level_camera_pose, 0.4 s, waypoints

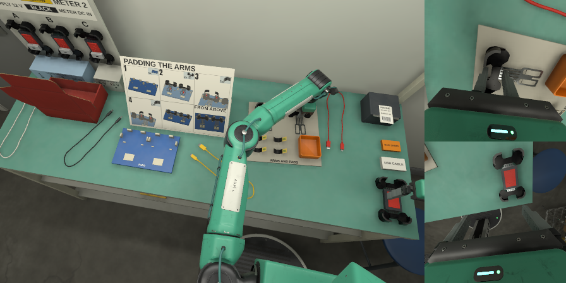R 594 791 143, -1 100 0, 98 1 -20, 110. L 367 975 552, 0 100 -1, -6 -1 -100, 29. Base. Camera 996, -1 92 39, 100 1 0
R649698286499600500598501480110 L592744388500600499494499400029 B500500500

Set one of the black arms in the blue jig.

L592743388500600499494499400000
